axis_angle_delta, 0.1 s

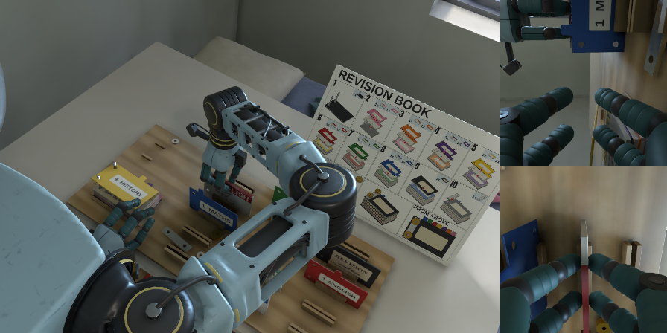R 497 -85 82, 0 0 -100, 100 -8 0, 3, tips 19 -9 131, 19 10 131, -19 12 131, -19 -8 131. L 338 11 78, 99 -8 -9, -9 2 -100, 17, tips 18 16 131, 19 -16 131, -19 -16 131, -19 17 131. Base. Camera -67 -373 897, 60 24 -77, 47 -88 9

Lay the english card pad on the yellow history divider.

right position: 0.0 0.0 3.9; gripper: 0.0; thumb: 0.0 1.6 -0.7; index: 0.0 -1.9 -1.0; middle: 0.0 -2.2 -1.0; ring: 0.0 1.9 -1.0
left position: -2.3 0.2 1.0; rotation: 0.03 -0.92 -0.40 6.3; gripper: 1.7; thumb: 0.0 0.0 0.0; index: 0.0 0.0 0.0; middle: 0.0 0.0 0.0; ring: 0.0 0.1 0.0
base: 0.0 0.0 0.0
